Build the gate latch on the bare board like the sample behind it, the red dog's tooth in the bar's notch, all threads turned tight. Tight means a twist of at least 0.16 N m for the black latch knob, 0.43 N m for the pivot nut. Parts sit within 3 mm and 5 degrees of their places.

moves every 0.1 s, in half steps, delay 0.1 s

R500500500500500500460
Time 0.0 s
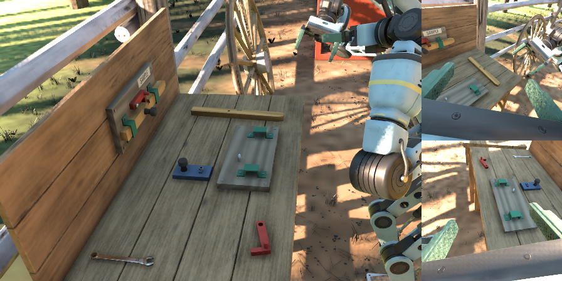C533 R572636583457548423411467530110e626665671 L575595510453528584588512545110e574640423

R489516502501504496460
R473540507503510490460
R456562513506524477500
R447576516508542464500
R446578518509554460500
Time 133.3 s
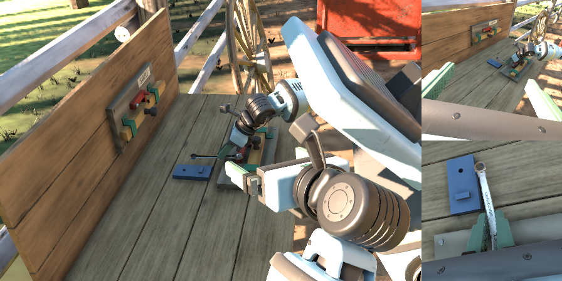C533 R488693528440579512521501598013e595649543 L511595383463528588593512535110e501640296

hold
R502500501501490498500
R498500496501480498500
R491500496501484498500
R481500496
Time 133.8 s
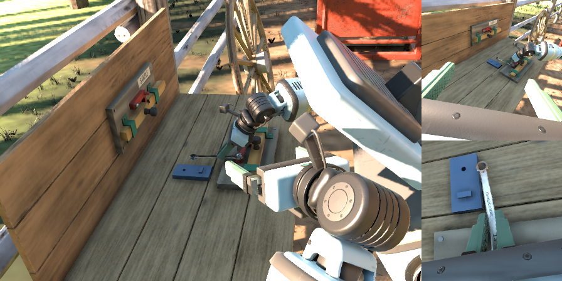C533 R488693527440579509515500599013e596649543 L511595383463528588593512535110e501640297

R472492497
R471480496e471498496
R475462487e472492497
R477448471
R463454439
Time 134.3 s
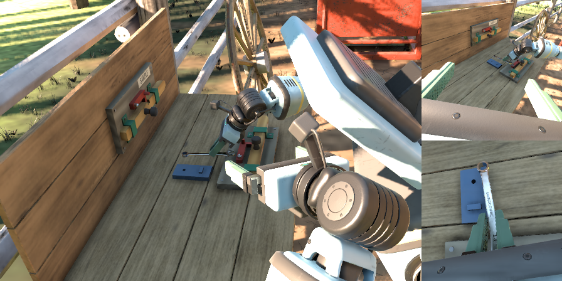C533 R481687525440579508513500599013e590649543 L511595383463529588593512535110e501640296

R445466412500502500500
R434482399
R434490396500502500500e397510458
R437500396500502500500e400508451
R436502397502502501500e403506443
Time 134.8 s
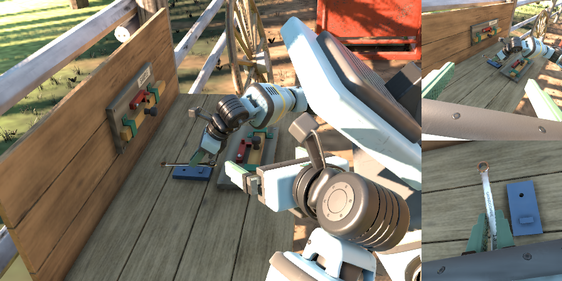C533 R466681500440580509515500599013e567652535 L511595383463529588593512535110e501640297

R434506396502502501500
R435512395500504500500
R437514396
R436516397499502502500
R436520397499502502500
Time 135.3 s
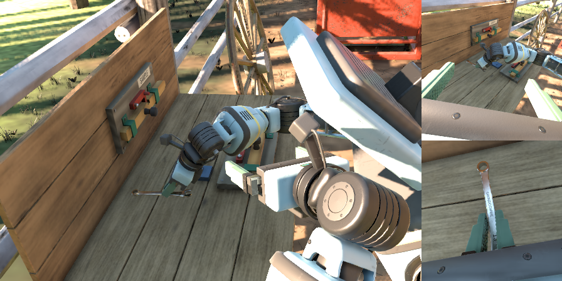C533 R448684471441580511517500599013e542654516 L511595383463529588593512535110e501640297

R436524397
R437528399500502500500
R438532401
R445536409500502503500
R453542425500502503500
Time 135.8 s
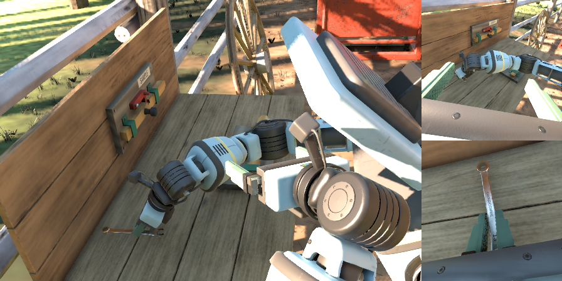C533 R431691444441580512519500598013e525656488 L511595383463529588593512535110e501639297

R469544451
R485540477
R493532495
R499522502
hold
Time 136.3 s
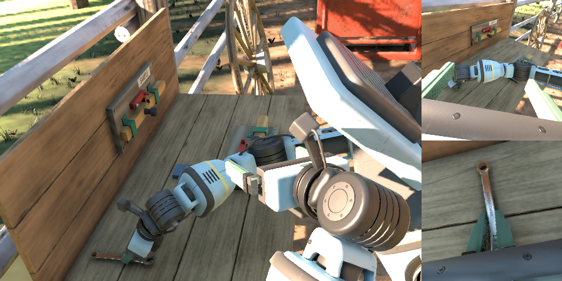C533 R425701434440579512520500598013e522659471 L511595383463529588593512535110e501640297

hold
hold
R500502500498500499515
hold
hold
hold
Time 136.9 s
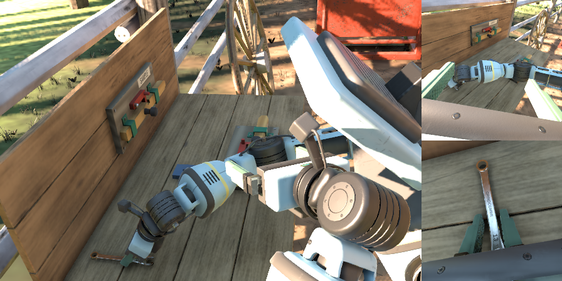C533 R425702434440579512520500598028e522659472 L511595383463528588593512535110e501640297

R507486500
R518464503
R538448515500498500500
R562444530502494501500
R579450544502490501500
